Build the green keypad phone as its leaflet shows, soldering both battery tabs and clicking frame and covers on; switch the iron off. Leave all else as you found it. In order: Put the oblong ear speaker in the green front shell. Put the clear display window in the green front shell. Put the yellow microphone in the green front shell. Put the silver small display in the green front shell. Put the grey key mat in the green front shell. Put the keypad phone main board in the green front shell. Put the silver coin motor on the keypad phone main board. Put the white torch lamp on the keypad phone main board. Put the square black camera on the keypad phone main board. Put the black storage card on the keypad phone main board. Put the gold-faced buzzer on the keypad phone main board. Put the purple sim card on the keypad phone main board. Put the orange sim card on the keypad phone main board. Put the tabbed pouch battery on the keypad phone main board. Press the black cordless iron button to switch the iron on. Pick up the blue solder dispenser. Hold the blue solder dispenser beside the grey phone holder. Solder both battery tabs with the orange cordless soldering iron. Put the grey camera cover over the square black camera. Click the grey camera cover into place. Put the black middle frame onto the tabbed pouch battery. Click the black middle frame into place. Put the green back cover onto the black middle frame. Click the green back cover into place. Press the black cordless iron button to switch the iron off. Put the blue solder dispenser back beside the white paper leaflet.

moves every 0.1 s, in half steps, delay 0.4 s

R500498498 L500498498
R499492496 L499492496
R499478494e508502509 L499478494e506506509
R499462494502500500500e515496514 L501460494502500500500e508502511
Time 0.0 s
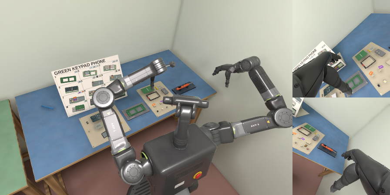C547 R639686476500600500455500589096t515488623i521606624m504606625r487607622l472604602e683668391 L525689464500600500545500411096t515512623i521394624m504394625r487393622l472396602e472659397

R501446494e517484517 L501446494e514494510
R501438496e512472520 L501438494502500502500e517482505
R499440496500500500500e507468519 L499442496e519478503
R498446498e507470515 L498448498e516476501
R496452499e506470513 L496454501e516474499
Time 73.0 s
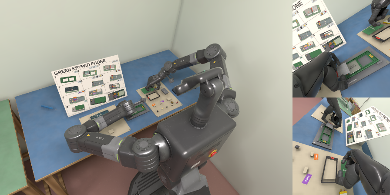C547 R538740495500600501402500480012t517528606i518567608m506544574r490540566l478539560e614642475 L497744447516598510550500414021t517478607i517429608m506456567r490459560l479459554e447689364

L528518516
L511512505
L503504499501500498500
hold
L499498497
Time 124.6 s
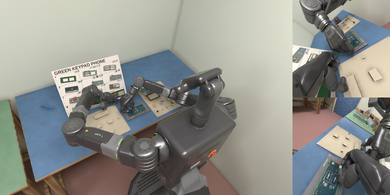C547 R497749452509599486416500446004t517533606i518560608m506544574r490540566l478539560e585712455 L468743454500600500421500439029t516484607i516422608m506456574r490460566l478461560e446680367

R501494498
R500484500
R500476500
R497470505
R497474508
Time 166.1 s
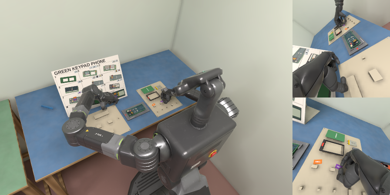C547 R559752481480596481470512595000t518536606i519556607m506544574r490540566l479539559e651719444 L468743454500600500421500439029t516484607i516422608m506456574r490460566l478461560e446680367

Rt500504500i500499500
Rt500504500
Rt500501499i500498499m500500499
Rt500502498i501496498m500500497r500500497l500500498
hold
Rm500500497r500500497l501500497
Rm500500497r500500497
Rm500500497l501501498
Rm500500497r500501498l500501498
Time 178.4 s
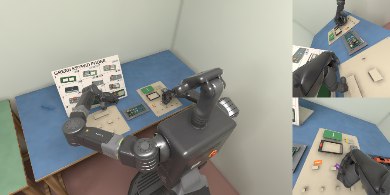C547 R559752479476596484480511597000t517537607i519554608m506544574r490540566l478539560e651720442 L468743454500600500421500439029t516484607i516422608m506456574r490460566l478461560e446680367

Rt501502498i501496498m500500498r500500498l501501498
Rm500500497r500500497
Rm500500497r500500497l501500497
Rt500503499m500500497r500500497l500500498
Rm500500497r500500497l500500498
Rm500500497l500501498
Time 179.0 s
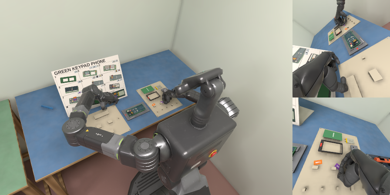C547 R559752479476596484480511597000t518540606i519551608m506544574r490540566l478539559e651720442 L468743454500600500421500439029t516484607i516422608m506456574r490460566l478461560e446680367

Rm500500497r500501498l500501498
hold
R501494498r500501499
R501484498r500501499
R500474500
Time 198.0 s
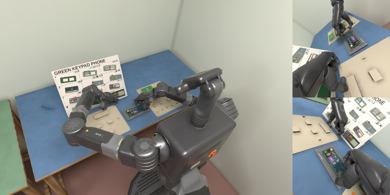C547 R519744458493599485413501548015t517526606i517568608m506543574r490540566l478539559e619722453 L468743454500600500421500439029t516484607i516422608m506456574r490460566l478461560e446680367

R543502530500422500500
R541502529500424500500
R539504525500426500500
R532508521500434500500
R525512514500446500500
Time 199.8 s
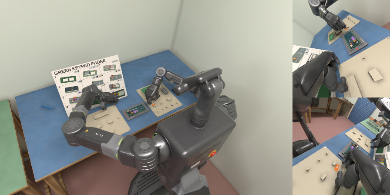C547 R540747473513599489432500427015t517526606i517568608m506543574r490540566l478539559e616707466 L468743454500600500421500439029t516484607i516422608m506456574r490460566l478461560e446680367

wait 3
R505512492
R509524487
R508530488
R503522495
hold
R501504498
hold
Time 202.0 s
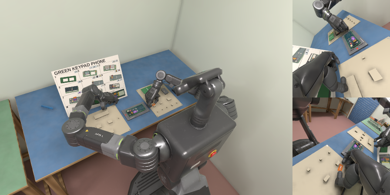C547 R541752471513599489432500427015t517525606i517568607m506543574r490540566l478539559e617709464 L468743454500600500421500439029t516484607i516422608m506456574r490460566l478461560e446680367

Rt500501499i501497498m500500497r500500497l501500497
R503502499
Rt500503499i500496499m500500497r500500497
Ri500496499m500500497r500500497l500500498
hold
Rt500502499m500500497r500501498l500501498
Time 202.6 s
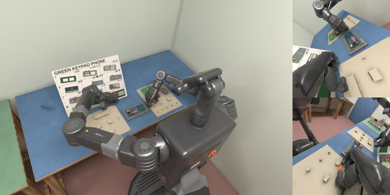C547 R540752471512599489432500427011t517528606i518564608m506543574r490540566l478539559e617710464 L468743454500600500421500439029t516484607i516422608m506456574r490460566l478461560e446680367

R501500498
R501490498
R501480498m500501499r500501499l500501499
R503468499
R503466499
R501476498m500500501
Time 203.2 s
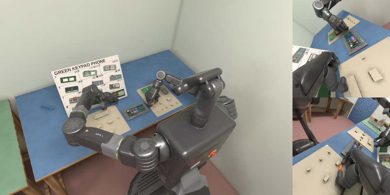C547 R541752471512599489432500427010t518529606i518564608m506543567r490541560l479540554e617709464 L468743454500600500421500439029t516484607i516422608m506456574r490460566l478461560e446680367

R499488497t499501499l501499501
Rr500500501
hold
hold
R482490491500504500500
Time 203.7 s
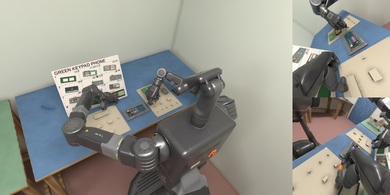C547 R541747471512599489432500427010t518529606i517564608m506544567r490541559l478541554e618708465 L468743454500600500421500439029t516484607i516422608m506456574r490460566l478461560e446680367

R460484481501508498500
R428484468501514498500
R410492458501518498500
R397496453503520499500
R396498454503520499500
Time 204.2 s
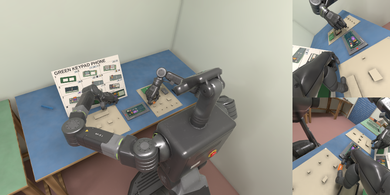C547 R540746471513599488431500427011t517528607i518564608m506544567r490541560l479540555e617708465 L468743454500600500421500439029t516484607i516422608m506456574r490460566l478461560e446680367

R404500457503518499500
R421506463502516501500
R444512473502512501500
R464516482502510501500t500502499
R484512492
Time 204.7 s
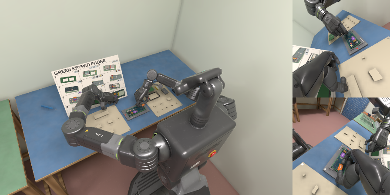C547 R519745462513598488422502437011t517528607i518564608m506544567r490541560l479540555e602709463 L468743454500600500421500439029t516484607i516422608m506456574r490460566l478461560e446680367

hold
hold
hold
hold
hold
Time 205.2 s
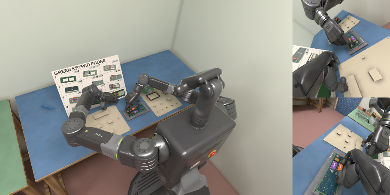C547 R505748456512599488416503445011t518528607i518564608m506544567r490541560l479540555e592710460 L468743454500600500421500439029t516484607i516422608m506456574r490460566l478461560e446680367

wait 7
R504498500
R504500500
hold
R503502499
R503502499
R503504499
hold
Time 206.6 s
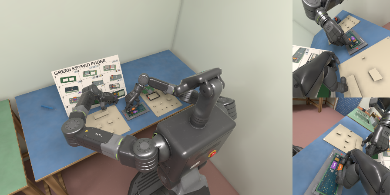C547 R506748457511599488416503445011t518528607i518564608m506544567r490541560l479540555e593710460 L468743454500600500421500439029t516484607i516422608m506456574r490460566l478461560e446680367

hold
hold
R501496498
hold
hold
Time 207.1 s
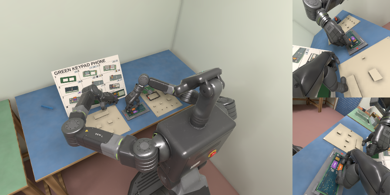C547 R506749457511599488416503445011t518528607i518564608m506544567r490541560l479540555e593711460 L468743454500600500421500439029t516484607i516422608m506456574r490460566l478461560e446680367

R503498499
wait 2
Rt499501499i500498499
Rt500501500i500499500
R503490499t500499500i500501500
R503476502t500498500i500502500
R506466509e500480514
R511468516t500499500m500500503r500500502l500500502
R512478518t500501500m500500505r500498503
R510488511498500499500m500500505r500498503
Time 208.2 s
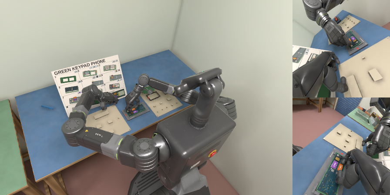C547 R506749457512599488416503445011t517528607i518564608m506544567r490541560l479540555e593711460 L468743454500600500421500439029t516484607i516422608m506456574r490460566l478461560e446680367

Rr500499503l500500502
Rm500500502
Rl500500502
R504498500502502501500t500497500i500503500r500501501
R515496514502514501500t499493500i499506499l500499501
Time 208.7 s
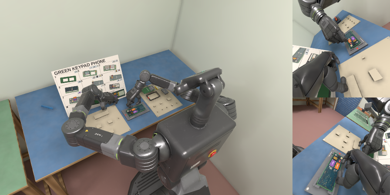C547 R507743460512599488416503445013t517527607i517566608m506544572r491540563l479540556e594707462 L468743454500600500421500439029t516484607i516422608m506456574r490460566l478461560e446680367

R529496533503528502500t499494500
R547496557503546502500
R559500571505558503500i500501500
R567500581507566504500
R565502583508568503500
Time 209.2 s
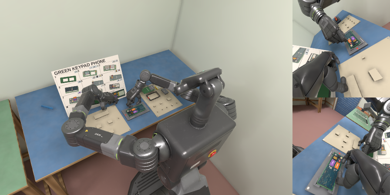C547 R508743460511599488415503447017t517525607i517569608m506544574r491540566l479540559e595708463 L468743454500600500421500439029t516484607i516422608m506456574r490460566l478461560e446680367

R565502583508570503500
R565502583509570501500
R565502583510568499500
R564500585508570498500
R564502582507570497500
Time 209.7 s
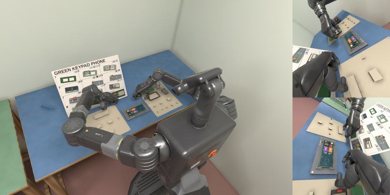C547 R520743477503599489400502491022t516521607i517572607m506544574r491540566l478539559e615710464 L468743454500600500421500439029t516484607i516422608m506456574r490460566l478461560e446680367

R565502583507570497500
R561504575508564495500
R554506568507558497500
R540510552505546496500
R528514537505536496500
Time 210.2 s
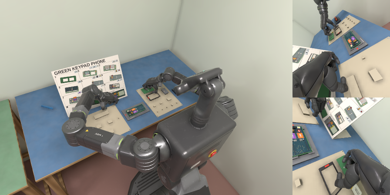C547 R536744497498600495412501547022t516521607i517572607m506544574r491540566l478539559e630710462 L468743454500600500421500439029t516484607i516422608m506456574r490460566l478461560e446680367

R514510519504520498500
hold
hold
hold
hold
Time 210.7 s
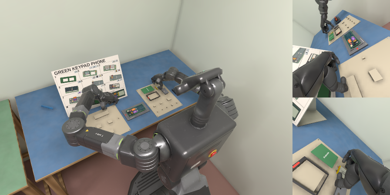C547 R547746513500600499440500580022t516521607i517572607m506544574r491540566l478539559e633711460 L468743454500600500421500439029t516484607i516422608m506456574r490460566l478461560e446680367

hold
R499498497
R498498496
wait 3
R501498498
hold
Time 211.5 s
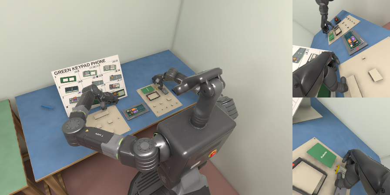C547 R548747513500600500443500582022t516521607i517572607m506544574r491540566l478539559e633711460 L468743454500600500421500439029t516484607i516422608m506456574r490460566l478461560e446680367

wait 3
R502512497
R504524498498500499500
R504530498
R501520498
R499510497
hold
R501498498
hold
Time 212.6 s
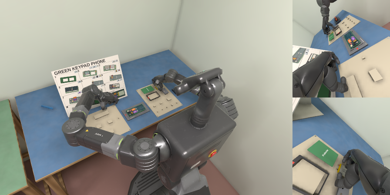C547 R548750513500600500443501582022t516521607i517572607m506544574r491540566l478539559e633712459 L468743454500600500421500439029t516484607i516422608m506456574r490460566l478461560e446680367

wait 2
Rt500503500i500498501
Rt501505500i501495501
hold
Ri500495500
Rt500499499i500498499
Rt500502498i501496498m500500498r499500498l500500498
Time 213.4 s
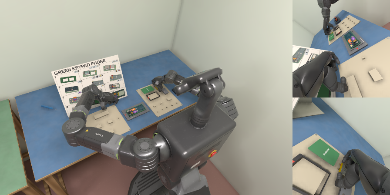C547 R548752513500600500443500582020t516523607i517571608m506544574r491540566l478539559e633713459 L468743454500600500421500439029t516484607i516422608m506456574r490460566l478461560e446680367

Ri501497498m500500497r499500497l501500497
Rt500504499i500496499m500500497r500500497
Rt500504499i500495499m500500497r500500497l501501498
Rt500504499m500500497r500500497l501501498
Rm500500497l500500498
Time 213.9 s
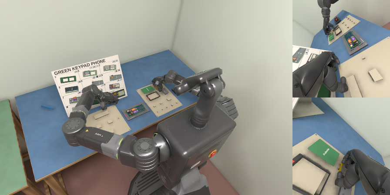C547 R548752513500600500443501582017t517524606i518568607m506544573r490540565l478539558e633713459 L468743454500600500421500439029t516484607i516422608m506456574r490460566l478461560e446680367

Ri501495498m500500497r500500497l500500498
R501494498
R501484498m500500497r500501497l500501498
R500474500
R500466500
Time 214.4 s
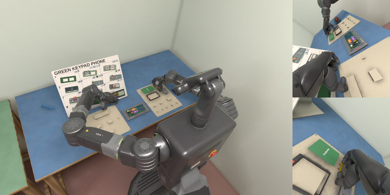C547 R548752513500600500443501582016t517525607i517568608m506544568r490540560l479540554e633713459 L468743454500600500421500439029t516484607i516422608m506456574r490460566l478461560e446680367

R501470498m500501498r500501499l500501499
hold
hold
Rr499501499
hold
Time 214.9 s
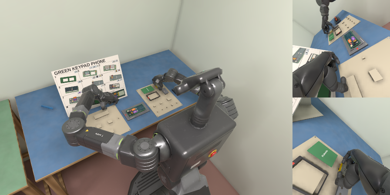C547 R548748513500600500443501582016t517525607i517568608m506544564r490541557l478541552e633712460 L468743454500600500421500439029t516484607i516422608m506456574r490460566l478461560e446680367

R499496494
R488490478
R475484458
R457486430
R446492410e467518493
R439496396500502500500e456524491
R435496391e447526487
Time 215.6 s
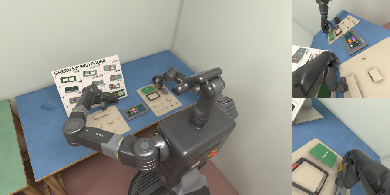C547 R547746511500600500443501582017t517525607i517568608m506545563r489542556l478542551e632711460 L468743454500600500421500439029t516484607i516422608m506456574r490460566l478461560e446680367

R435498391500502500500
R435498391
R436498392500502500500
R437498395
R443502404498502499500
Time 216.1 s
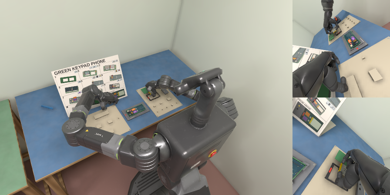C547 R533745489500600500444500583017t517525607i517568608m506545563r489542556l478542551e624716458 L468743454500600500421500439029t516484607i516422608m506456574r490460566l478461560e446680367

R452506419
R465514439e458512480
R478520460e478510486
R491516480
hold
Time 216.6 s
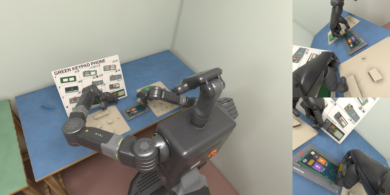C547 R518745465500600500445501584017t517525607i517568608m506545563r489542556l478542551e608723452 L468743454500600500421500439029t516484607i516422608m506456574r490460566l478461560e446680367

hold
hold
hold
hold
R503498502
R505498503
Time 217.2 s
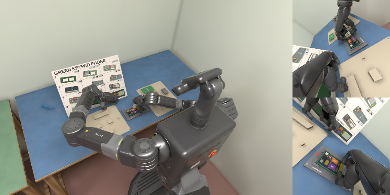C547 R514748458501600499445501584017t517525607i517568608m506545563r489542556l478542551e602726448 L468743454500600500421500439029t516484607i516422608m506456574r490460566l478461560e446680367

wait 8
R502498497501500503500
R502500497502500504500
R504502498
R503502499
hold
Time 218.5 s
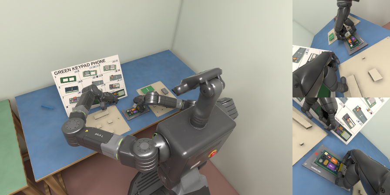C547 R514748458501600499445501584017t517525607i517568608m506545563r489542556l478542551e602725449 L468743454500600500421500439029t516484607i516422608m506456574r490460566l478461560e446680367

hold
hold
hold
R501496498
hold
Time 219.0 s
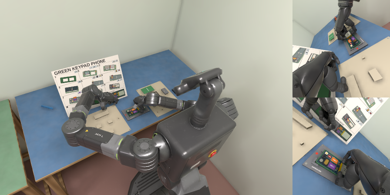C547 R514749458499600500445499584017t517525607i517568608m506545563r489542556l478542551e603726448 L468743454500600500421500439029t516484607i516422608m506456574r490460566l478461560e446680367

R501498498
R503500499
hold
hold
hold
hold
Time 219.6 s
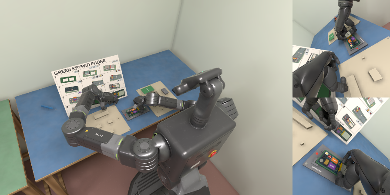C547 R514749458499600500445499584017t517525607i517568608m506545563r489542556l478542551e603726448 L468743454500600500421500439029t516484607i516422608m506456574r490460566l478461560e446680367

Rt500502499i501497499
Rt500500501i500499500
R503492499t500499500i500501500
R503480499t500498500i500502500
R506472502i500502500m500500501r500500501l500500501
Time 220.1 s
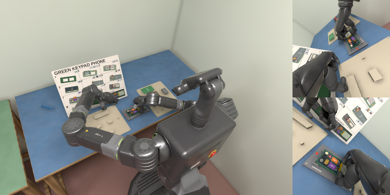C547 R514749458499600500445499584017t517525607i517568608m506545563r489542556l478542551e603726448 L468743454500600500421500439029t516484607i516422608m506456574r490460566l478461560e446680367

R509472504t500500499m500499505r500500503
R513480506m500500506r500499503l501498505
Rm500500506r500498506l501499503
Rm500500506r500499505l501497504
Rm500499505l501498503
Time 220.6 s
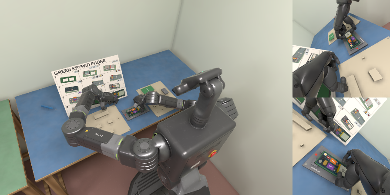C547 R515746458499600500445499584019t517523607i517570608m506545563r490542557l478542552e602725449 L468743454500600500421500439029t516484607i516422608m506456574r490460566l478461560e446680367

Rr500500502
Rr500500502l500500502
hold
Rr500500502l500501501
hold
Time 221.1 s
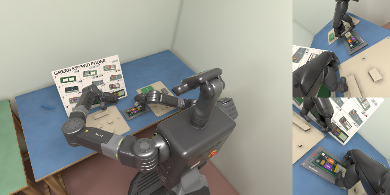C547 R516744459499600500445499584018t517524606i517570608m506544574r490541564l479538558e603725450 L468743454500600500421500439029t516484607i516422608m506456574r490460566l478461560e446680367

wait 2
Le503512499
Le505530496
Le510546495
L503498499e513552494
Le517552496
Le518552498
Le521552501
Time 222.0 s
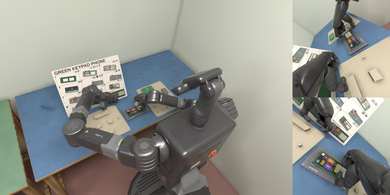C547 R516744459499600500445499584018t517524606i517570608m506543574r490541566l478539559e603725449 L468743454500600500421500439029t516484607i516422608m506456574r490460566l478461560e446682366

Le524550504
Le527550506
Le531548508
Le534548510
Le536546514
